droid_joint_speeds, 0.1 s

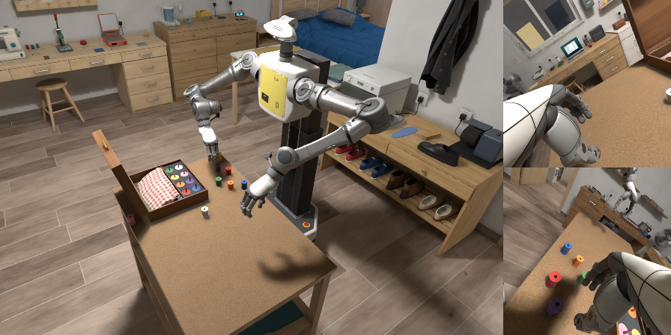R joints 45 40 -57 130 58 -68 6, 473 -3 112, 1 0 -100, 17 99 0, 50, tips 13 18 134, 25 83 136, 6 84 136, -11 85 131. L joints 41 103 -68 122 42 -30 73, 564 498 193, 9 -6 -99, -99 -9 -9, 50, tips 13 -18 134, 25 -83 136, 7 -83 135, -11 -84 131. Torso joints 726. Base. Camera 1090 1250 1054, -46 -67 -59, -83 55 2

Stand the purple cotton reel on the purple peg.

[-0.23, -0.03, -0.16, 0.03, -0.31, 0.07, -0.01, 0.52, 0.000, 0.000, 0.000, 0.000, 0.000, 0.000, 0.000, 0.000, 0.000, 0.000, 0.000, 0.000, 0.00, 0.00, 0.00, 0.00, 0.00, 0.00, 0.00, 0.52, 0.000, 0.000, 0.000, 0.000, 0.000, 0.000, 0.000, 0.000, 0.000, 0.000, 0.000, 0.000, 0.000, 0.000, 0.000, 0.00]
